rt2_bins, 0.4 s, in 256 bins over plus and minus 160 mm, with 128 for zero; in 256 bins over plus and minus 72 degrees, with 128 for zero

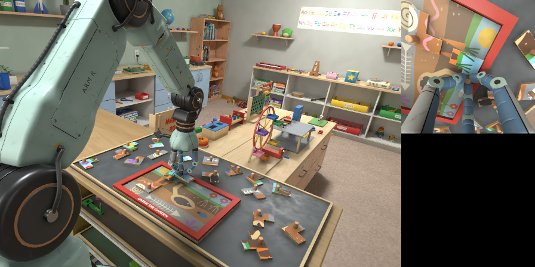R 88 -497 53, 0 0 -100, -14 -99 0, 6, tips 0 -12 145, 10 5 145, -9 5 145. Base. Camera -388 97 511, 53 -76 -39, -80 -60 8

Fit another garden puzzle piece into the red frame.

0 128 128 127 128 128 128 255 128 128 128 128 128 128 128 128 128 128 128 128
